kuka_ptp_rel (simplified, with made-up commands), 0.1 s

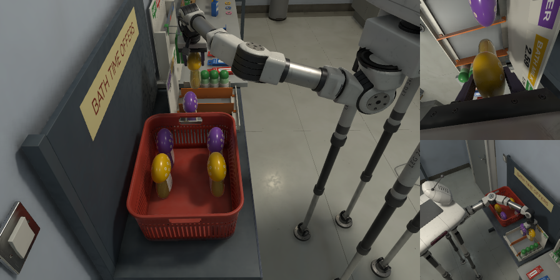R joints 17 105 95 68 68 77 -154, 613 -546 226, -9 -25 -96, 94 -33 0, 59. Torso joints 656. Base. Camera 908 552 839, -22 -70 -68, -95 33 -2

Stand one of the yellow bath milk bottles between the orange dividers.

PTP_REL {A1 0.03, A2 -0.58, A3 0.80, A4 0.34, A5 0.27, A6 -1.03, A7 -0.08}
GRIP(53.7)
